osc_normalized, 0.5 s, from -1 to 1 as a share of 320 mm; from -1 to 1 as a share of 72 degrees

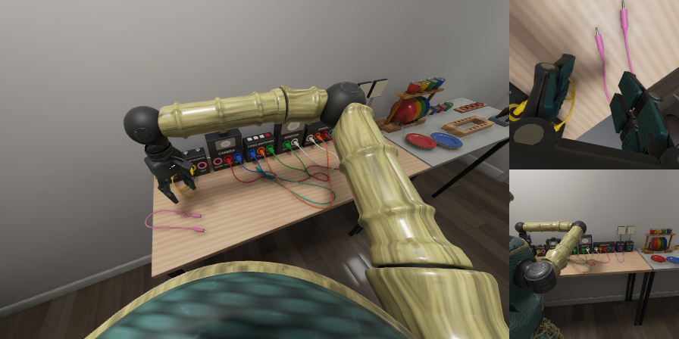R 449 274 975, -2 -2 -100, -84 55 0, 56. Base. Head 5 46. Camera 131 6 1415, 70 6 -72, 8 -100 0

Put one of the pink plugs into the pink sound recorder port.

[-0.058, -0.026, -0.216, 0.000, -0.002, 0.370, 0.00, 0.000, 0.000, 0.000, 0.000, 0.000]
